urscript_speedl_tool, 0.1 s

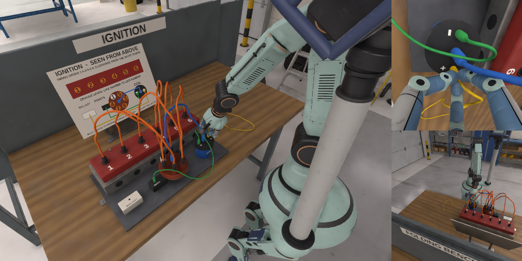R 61 649 667, -18 95 26, -36 -31 88, 1, tips 0 -7 146, 8 5 148, -8 5 147. Base. Camera 1621, 0 69 72, 100 -1 0

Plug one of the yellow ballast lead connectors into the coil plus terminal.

speedl(in_tool([-0.004, -0.007, 0.010, 0.00, 0.00, 0.00]), a=5)
rq_move(255)
set_thumb([0.000, 0.000, 0.000])
set_index([0.000, 0.000, 0.000])
set_middle([0.000, 0.000, 0.000])
set_base([0.000, 0.000, 0.00])
